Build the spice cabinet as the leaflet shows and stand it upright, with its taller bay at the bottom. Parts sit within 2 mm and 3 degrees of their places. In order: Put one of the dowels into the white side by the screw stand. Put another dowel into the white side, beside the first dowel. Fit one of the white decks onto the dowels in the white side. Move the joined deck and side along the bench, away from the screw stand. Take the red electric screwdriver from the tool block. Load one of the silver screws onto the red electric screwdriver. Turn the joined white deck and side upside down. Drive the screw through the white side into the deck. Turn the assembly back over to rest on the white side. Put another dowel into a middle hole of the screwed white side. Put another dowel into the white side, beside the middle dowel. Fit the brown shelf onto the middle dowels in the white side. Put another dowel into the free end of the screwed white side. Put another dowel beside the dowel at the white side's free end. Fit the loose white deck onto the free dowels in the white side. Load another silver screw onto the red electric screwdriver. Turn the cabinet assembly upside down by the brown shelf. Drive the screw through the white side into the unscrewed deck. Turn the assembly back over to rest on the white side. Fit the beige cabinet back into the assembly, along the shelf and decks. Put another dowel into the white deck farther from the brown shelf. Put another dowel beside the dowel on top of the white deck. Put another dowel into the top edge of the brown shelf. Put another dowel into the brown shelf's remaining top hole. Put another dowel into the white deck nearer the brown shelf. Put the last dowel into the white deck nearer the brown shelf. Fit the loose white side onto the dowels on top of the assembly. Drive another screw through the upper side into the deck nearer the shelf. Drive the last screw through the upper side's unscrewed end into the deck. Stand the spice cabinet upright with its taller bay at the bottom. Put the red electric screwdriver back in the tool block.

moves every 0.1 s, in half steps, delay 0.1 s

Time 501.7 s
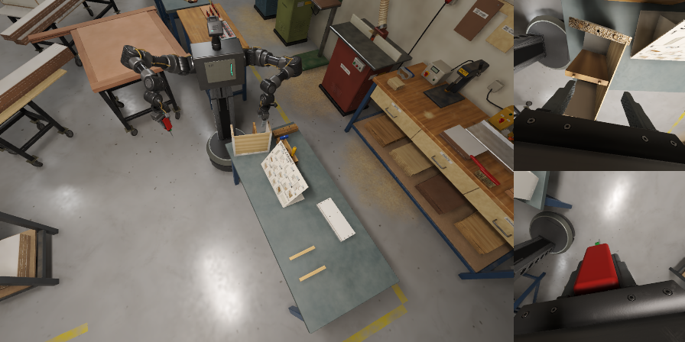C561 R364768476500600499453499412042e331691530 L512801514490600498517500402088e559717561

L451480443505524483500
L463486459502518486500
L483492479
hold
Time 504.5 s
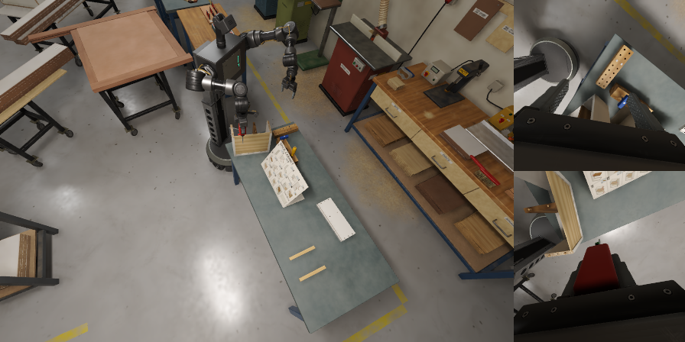C561 R498768476500600499534499406042e432691487 L571798599500600501577501436099e563710653

B500500573
B500500567
B500500560
R496498500 B500500553
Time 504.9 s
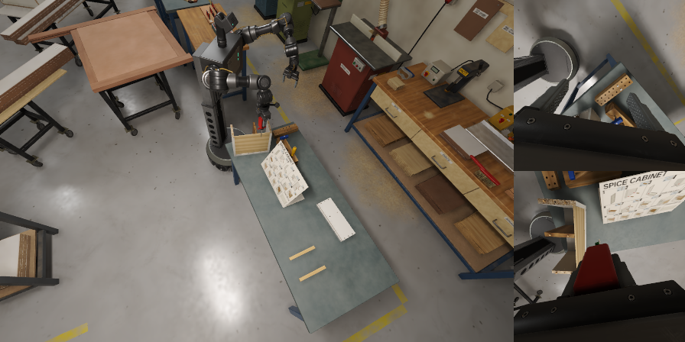C561 R523767489500600499549499413042e460691490 L574798623500600501586501450099e555710678

B500500546
B500500537
R498496499 B500500528
L500500498 B500500519
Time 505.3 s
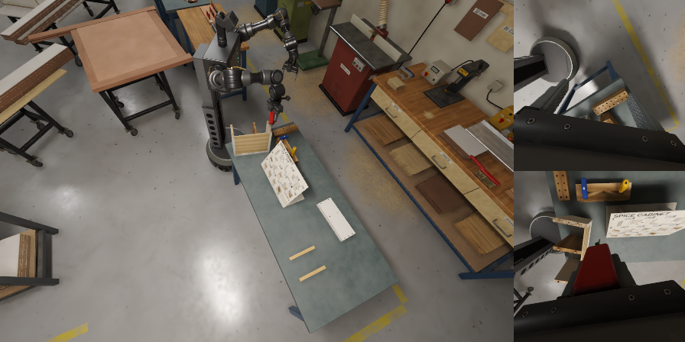C561 R538767501501600499559499419042e475691494 L574798640499600501592501460099e549710692

R495498497 B500500509
L497498496 B502500506
L497498496 B508500511
B516500523
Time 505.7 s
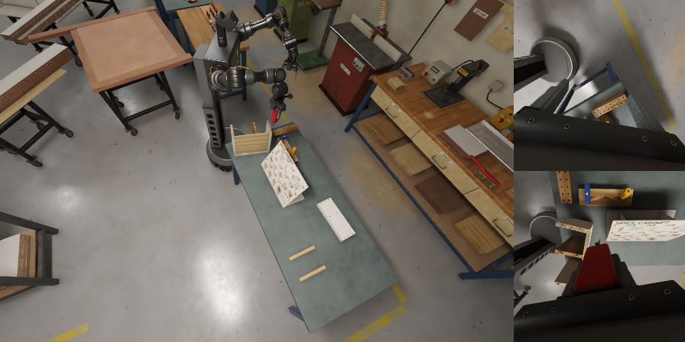C561 R541767502501600500561499421042e480691494 L574797642500600501593500462099e548710695

R507498505 B524501534
L509506509 B531501545
B537502554
R507498505 B543502562
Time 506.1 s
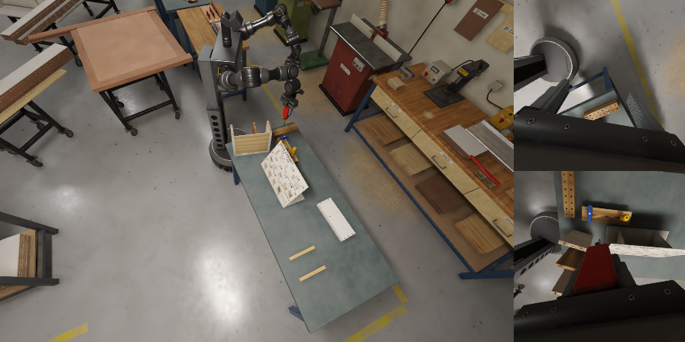C561 R573768518501600500572499430042e507691500 L585798661499600501597501476099e551710707

B548503569
R500496504 L498498502 B552504575
L500500504 B554504580
B557504582
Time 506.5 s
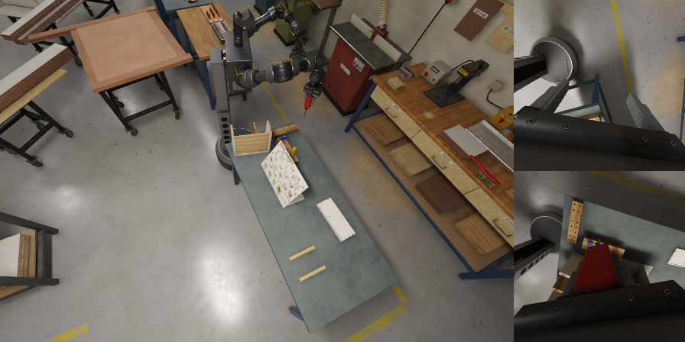C561 R609768545501600500584499445042e554691518 L594798688499600501600501495099e552710729

B558505583
B557505584
B556505581
B553504574
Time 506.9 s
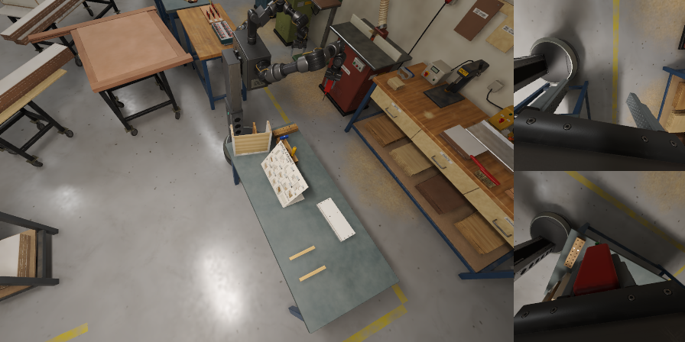C561 R648768589500600500594500467042e600691549 L599798724499600500598501519099e548710754

B550504571
B545503565
R495496497 B541503558
L497498498 B534502548
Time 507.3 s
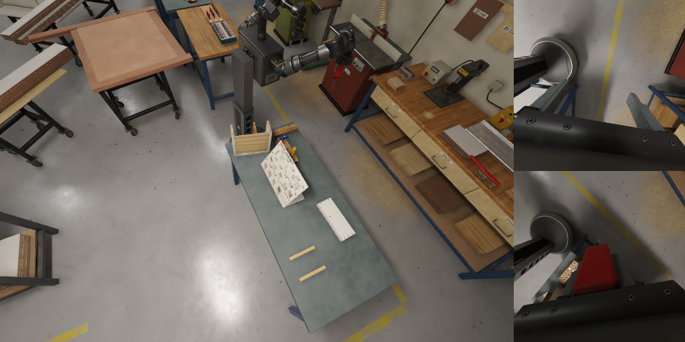C561 R672768635501600500599499487042e631691581 L596798756499600500592501539099e540710772

B527502539
R495494494 L496496495 B520501528
B513501518
R496496489 L499496492
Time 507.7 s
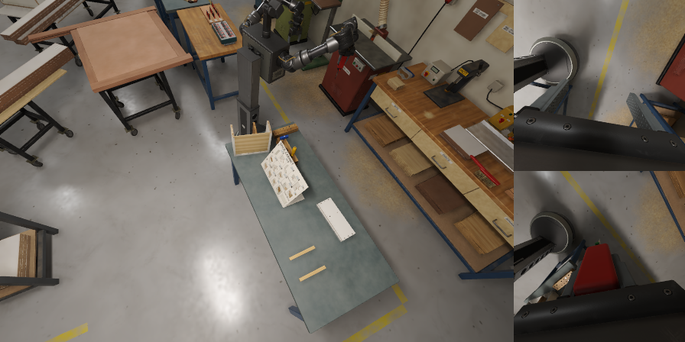C561 R678767651501600500600499494042e643691598 L593798767499600500589501546099e536710780

B502501501
B504501497
B508501494
B512501489
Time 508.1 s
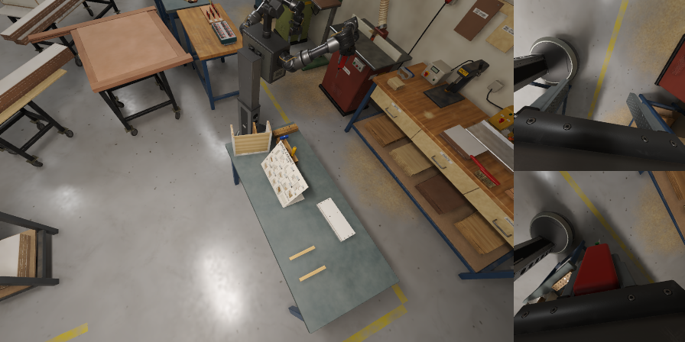C561 R679767649501600501600499494042e644691598 L595797766499600500589500545099e539710781

B516501484
B519500479
B522500475
R499498494 L501498496 B526500472
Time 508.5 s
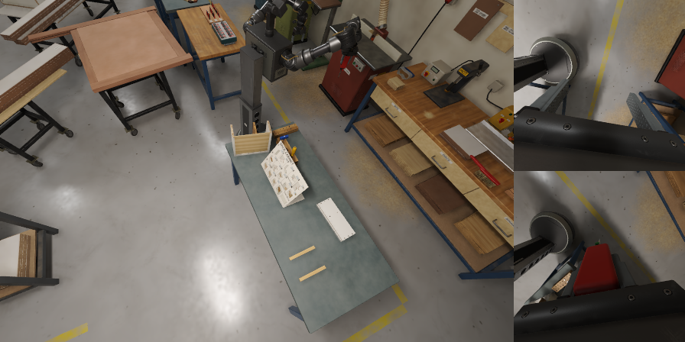C561 R685768648501600500599499489042e648691597 L606798768499600500591501541099e550710785

B529500469
R500498500 B532499463
B535499459
B539498457
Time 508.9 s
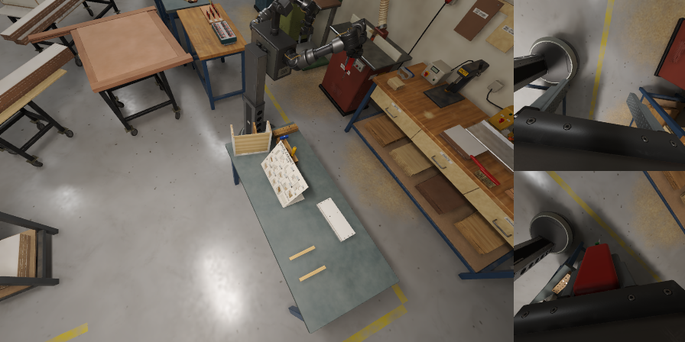C561 R695767640501600500598499480042e653691594 L629798768499600500595501532099e571710789

B542498455
R501498498 B544498453
L501500498 B547497451
B551497448
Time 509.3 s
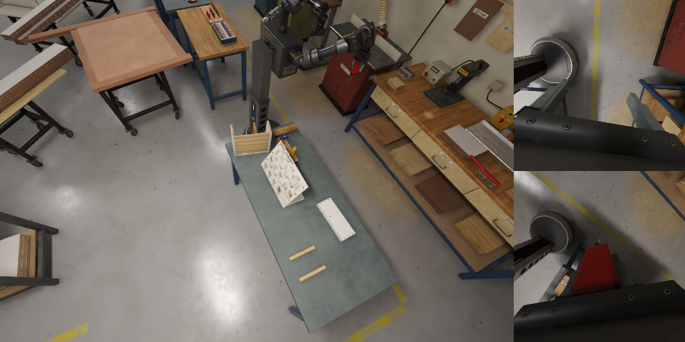C561 R706767630501600500595499469042e659691588 L654798764499600500598501522099e602710792

B553497448
B556496446
B558496443
R501500496 B560496443
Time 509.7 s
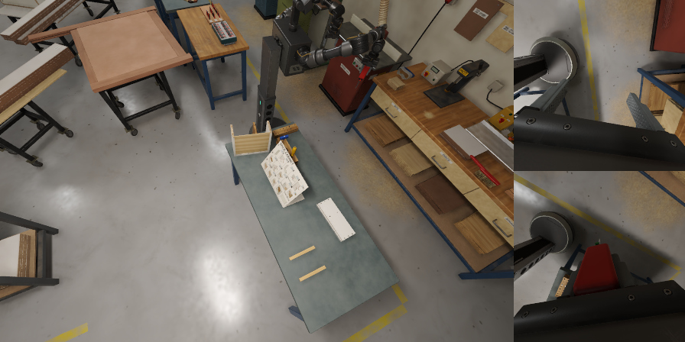C561 R720767612501600500588499453042e666691580 L692798753499600500600501505099e641710790

B562496444
B564495440
B566495439
B568495438
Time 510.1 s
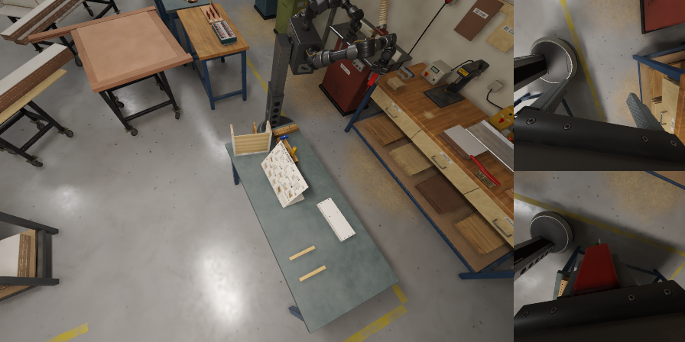C561 R730767594501600500580499440042e673691570 L724798738499600500599501489099e685710781

B569495439
B570495437
B573495435
L498498498 B574495434
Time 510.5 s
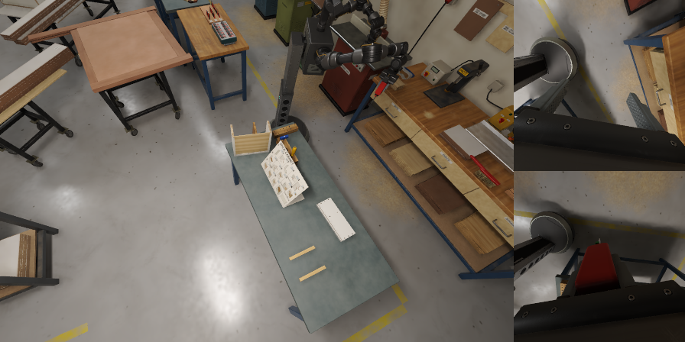C561 R740767571501600499568499426042e679691558 L761798713499600501596501471099e730710763

B575495432
B575494431
B576494431
B576494432
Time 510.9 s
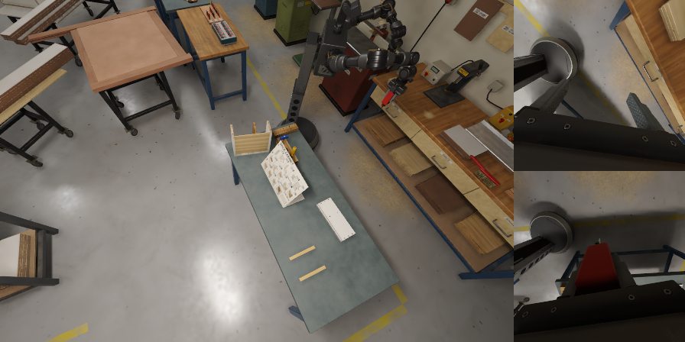C561 R745767544501600499551499414042e683691543 L795798679499600501588501452099e775710734

B576495433
B577494430
B577494429
B577494429
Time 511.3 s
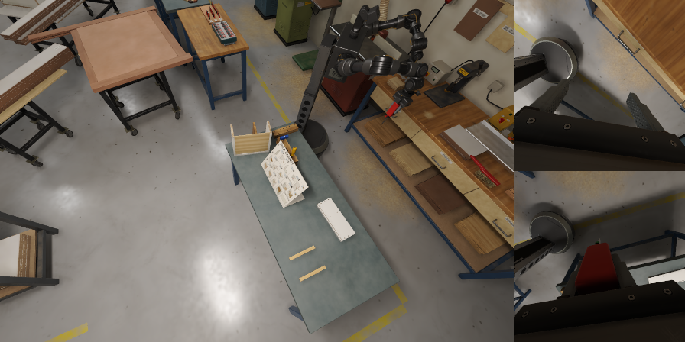C561 R744767513500600499530499405042e683691529 L823798633500600501574501433099e812710696

B577494432
B577495432
B576495434
B575495434
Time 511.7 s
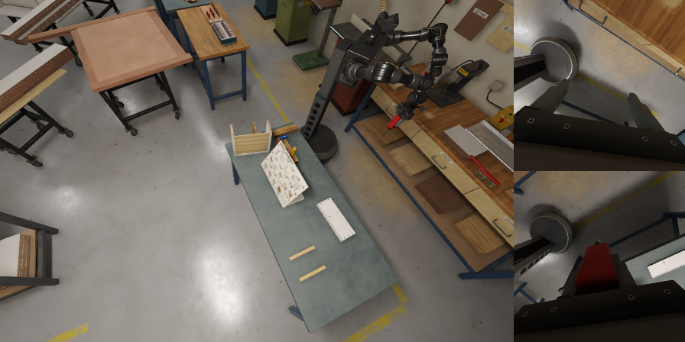C561 R738768489500600499512499401042e681691514 L838798592500600501561501421099e842710651

B574495434
B572495437
B572496437
B571496438
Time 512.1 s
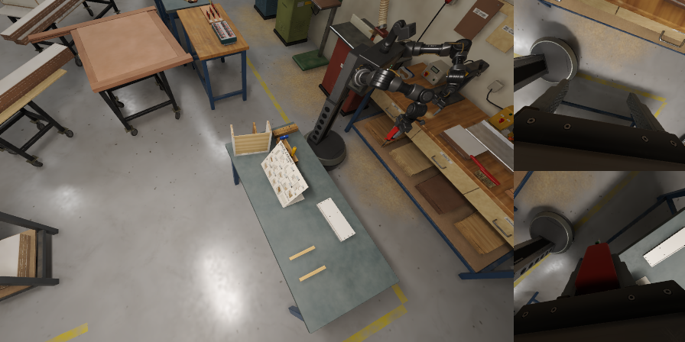C561 R727767465500600499492499400042e676691500 L845798547500600501544501410099e860710603

B569496440
B566496440
B565496442
B564497444
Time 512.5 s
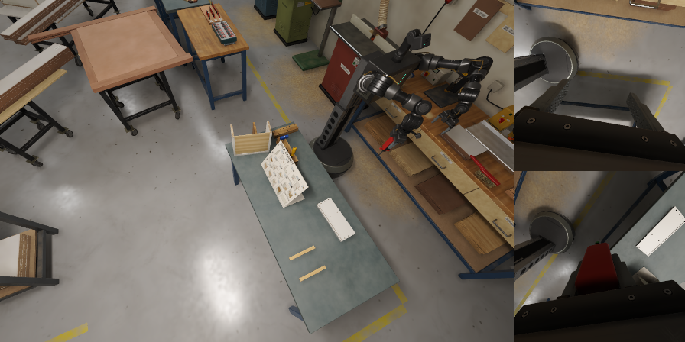C561 R713768445500600499474499403042e669691489 L844798504500600501527501404099e869710557

B562497446
B560497447
B557497449
B555498452
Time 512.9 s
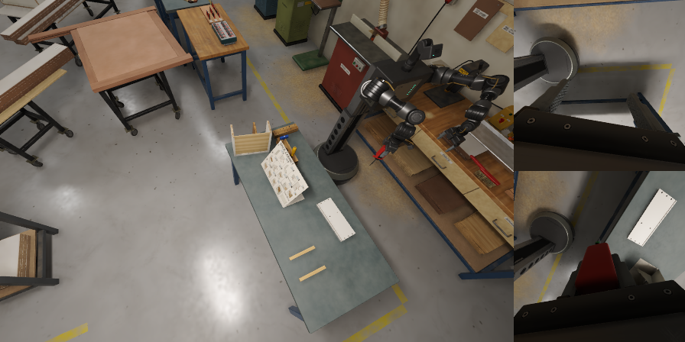C561 R697768429500600499459499409042e661691480 L836798466500600501511501401099e869710514

B551498455
B549498456
B548498457
R502496502 B545498461
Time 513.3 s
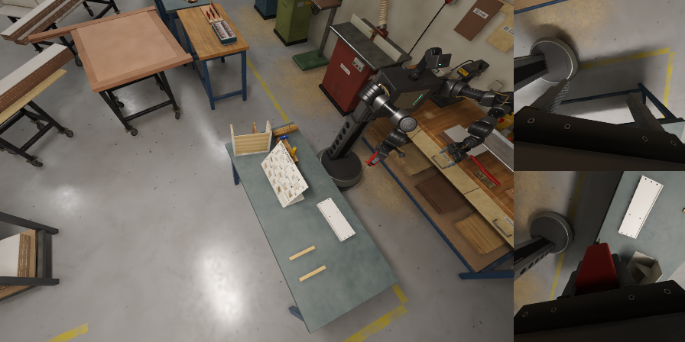C561 R683767419500600499447499415042e653691474 L825798437500600501497501400099e865710480

B541499464
B538499467
B535499469
L503498506 B532499471
